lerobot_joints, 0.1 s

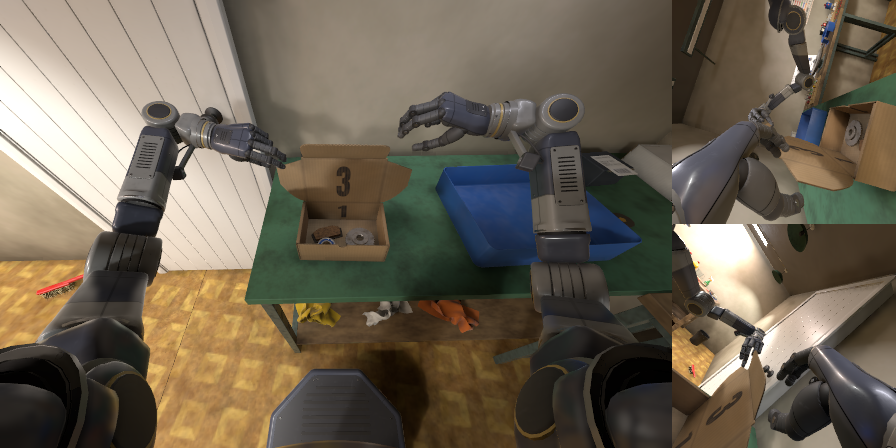R joints 42 66 -36 70 119 -83 -68, 559 -162 300, 31 68 -66, -3 70 71, 39, tips 14 21 124, 24 74 125, 6 75 125, -10 40 66, -22 39 59. L joints 32 72 -39 45 117 -102 -111, 589 157 219, 31 -67 -68, 53 71 -46, 57, tips 15 -11 124, 24 -83 125, 6 -83 125, -10 -40 66, -22 -39 60. Torso joints 496. Base. Head 0 50. Camera 111 0 552, 64 0 -77, 0 -100 0
{"right_j1.pos": 42.3, "right_j2.pos": 66.4, "right_j3.pos": -36.2, "right_j4.pos": 70.4, "right_j5.pos": 118.5, "right_j6.pos": -82.5, "right_j7.pos": -68.2, "right_grip.pos": 41, "right_thumb_x.pos": 13.9, "right_thumb_y.pos": 20.7, "right_thumb_z.pos": 123.9, "right_index_x.pos": 24.0, "right_index_y.pos": 74.5, "right_index_z.pos": 125.5, "right_middle_x.pos": 6.2, "right_middle_y.pos": 74.9, "right_middle_z.pos": 125.5, "right_ring_x.pos": -9.8, "right_ring_y.pos": 40.1, "right_ring_z.pos": 66.5, "right_little_x.pos": -21.6, "right_little_y.pos": 39.4, "right_little_z.pos": 59.1, "left_j1.pos": 31.7, "left_j2.pos": 72.3, "left_j3.pos": -39.2, "left_j4.pos": 45.2, "left_j5.pos": 116.7, "left_j6.pos": -101.8, "left_j7.pos": -111.3, "left_grip.pos": 59, "left_thumb_x.pos": 15.1, "left_thumb_y.pos": -10.9, "left_thumb_z.pos": 124.4, "left_index_x.pos": 23.7, "left_index_y.pos": -82.7, "left_index_z.pos": 125.2, "left_middle_x.pos": 6.0, "left_middle_y.pos": -82.6, "left_middle_z.pos": 124.8, "left_ring_x.pos": -9.8, "left_ring_y.pos": -40.4, "left_ring_z.pos": 66.3, "left_little_x.pos": -21.6, "left_little_y.pos": -39.4, "left_little_z.pos": 59.9, "t1.pos": 495.7, "forward.pos": 0.0, "left.pos": 0.0, "turn_left.pos": 0.0, "pan.pos": 0.0, "tilt.pos": 50.0}

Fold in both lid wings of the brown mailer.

{"right_j1.pos": 40.8, "right_j2.pos": 71.7, "right_j3.pos": -35.7, "right_j4.pos": 57.0, "right_j5.pos": 120.8, "right_j6.pos": -97.1, "right_j7.pos": -89.4, "right_grip.pos": 42, "right_thumb_x.pos": 14.4, "right_thumb_y.pos": 19.9, "right_thumb_z.pos": 124.2, "right_index_x.pos": 24.0, "right_index_y.pos": 74.1, "right_index_z.pos": 125.4, "right_middle_x.pos": 6.2, "right_middle_y.pos": 75.0, "right_middle_z.pos": 125.5, "right_ring_x.pos": -9.9, "right_ring_y.pos": 40.2, "right_ring_z.pos": 66.6, "right_little_x.pos": -21.4, "right_little_y.pos": 39.7, "right_little_z.pos": 58.5, "left_j1.pos": 31.7, "left_j2.pos": 72.3, "left_j3.pos": -39.2, "left_j4.pos": 45.2, "left_j5.pos": 116.7, "left_j6.pos": -101.8, "left_j7.pos": -111.3, "left_grip.pos": 59, "left_thumb_x.pos": 15.2, "left_thumb_y.pos": -10.7, "left_thumb_z.pos": 124.3, "left_index_x.pos": 23.7, "left_index_y.pos": -82.7, "left_index_z.pos": 125.2, "left_middle_x.pos": 6.0, "left_middle_y.pos": -82.7, "left_middle_z.pos": 124.8, "left_ring_x.pos": -9.8, "left_ring_y.pos": -40.4, "left_ring_z.pos": 66.4, "left_little_x.pos": -21.4, "left_little_y.pos": -39.4, "left_little_z.pos": 60.0, "t1.pos": 495.7, "forward.pos": 0.0, "left.pos": -0.1, "turn_left.pos": 0.0, "pan.pos": -0.1, "tilt.pos": 50.0}
